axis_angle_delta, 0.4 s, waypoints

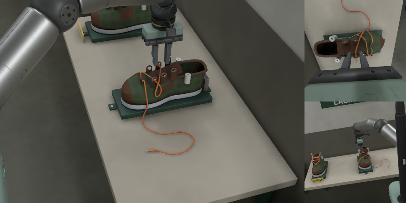R 629 346 155, 0 -5 -100, -100 2 -1, 26. Camera 235 -607 932, 27 68 -68, 95 -32 5

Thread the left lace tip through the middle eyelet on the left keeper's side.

position: -0.1 2.2 0.8; rotation: -0.97 -0.26 -0.05 8.7; gripper: 2.6
